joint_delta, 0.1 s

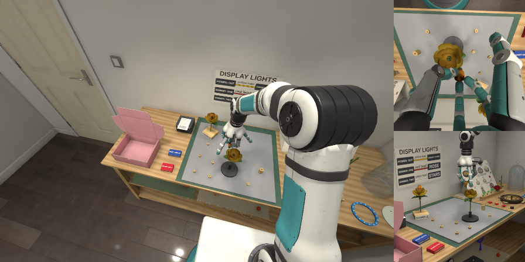R joints -17 27 105 0 47 -20, 560 154 262, 1 1 -100, 80 60 1, 19, tips 0 -17 147, 89 -29 145, 11 15 146, -10 14 147, -100 -33 140. Torso joints 793. Base. Camera 18 206 937, 64 16 -75, 24 -97 0

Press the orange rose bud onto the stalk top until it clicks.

R524477537499490485485t500508496i500500500m496493496r505493496l501500501 B500500500
